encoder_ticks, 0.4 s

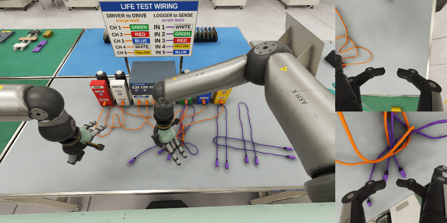R joints 90 6 -118 92 -61 14 -53, 406 6 37, -26 2 -97, -63 -76 15, 20, tips 0 -20 129, 23 98 133, 0 18 131, -23 98 133. L joints 108 58 -124 140 -78 -20 150, 376 310 134, 17 16 -97, -93 35 -10, 24, tips 0 21 129, 23 -102 129, 0 -20 131, -23 -103 129. Torso joints 774. Base. Head -2 53. Camera 129 -1 692, 60 -2 -80, -3 -100 0
3074,2115,700,3100,1349,2205,1443,20,0,-20,129,23,98,133,0,18,131,-23,98,133,3277,2706,632,3638,1161,1826,3753,24,0,21,129,23,-102,129,0,-20,131,-23,-103,129,774,0,0,2048,2026,2652

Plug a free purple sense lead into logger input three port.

3060,2118,717,3088,1345,2199,1510,20,0,-20,129,23,104,127,0,18,130,-23,103,129,3277,2706,631,3638,1161,1826,3753,23,0,22,129,23,-102,129,0,-21,130,-23,-102,129,774,0,0,2048,2026,2652
